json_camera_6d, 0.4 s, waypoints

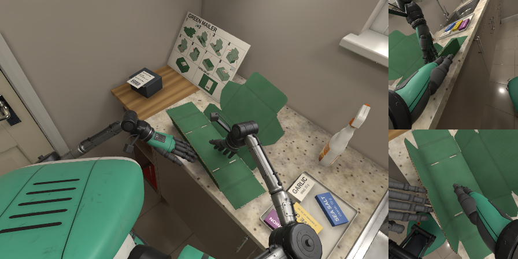R 63 121 883, -53 78 32, 22 -23 95, 31, tips 55 104 74, 27 144 97, 6 157 97, -18 146 96, -39 121 88. L -98 123 900, 8 72 69, -99 -1 12, 29, tips 55 -104 74, 27 -143 97, 4 -153 102, -14 -143 100, -40 -122 86. Base. Camera 1708, 5 -65 -76
{"right": {"position": [0.063, 0.121, 0.883], "rotation": [-0.817, -0.575, 0.051, 0.224, -0.235, 0.946], "gripper": 0.031, "thumb": [0.055, 0.104, 0.074], "index": [0.027, 0.144, 0.097], "middle": [0.006, 0.157, 0.097], "ring": [-0.018, 0.146, 0.096], "little": [-0.039, 0.121, 0.088]}, "left": {"position": [-0.098, 0.123, 0.900], "rotation": [-0.094, 0.692, -0.716, -0.992, -0.007, 0.123], "gripper": 0.029, "thumb": [0.055, -0.104, 0.074], "index": [0.027, -0.143, 0.097], "middle": [0.004, -0.153, 0.102], "ring": [-0.014, -0.143, 0.100], "little": [-0.040, -0.122, 0.086]}, "base": [0.000, 0.000, 0.000]}

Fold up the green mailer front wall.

{"right": {"position": [0.062, 0.130, 0.890], "rotation": [-0.806, -0.589, 0.066, 0.200, -0.165, 0.966], "gripper": 0.018, "thumb": [0.055, 0.104, 0.074], "index": [0.026, 0.143, 0.098], "middle": [-0.005, 0.151, 0.101], "ring": [-0.019, 0.150, 0.087], "little": [-0.040, 0.123, 0.085]}, "left": {"position": [-0.073, 0.089, 0.925], "rotation": [-0.013, 0.700, -0.714, -0.998, -0.048, -0.028], "gripper": 0.029, "thumb": [0.055, -0.104, 0.074], "index": [0.027, -0.143, 0.097], "middle": [0.004, -0.154, 0.102], "ring": [-0.021, -0.148, 0.093], "little": [-0.040, -0.123, 0.085]}, "base": [0.000, 0.000, 0.000]}
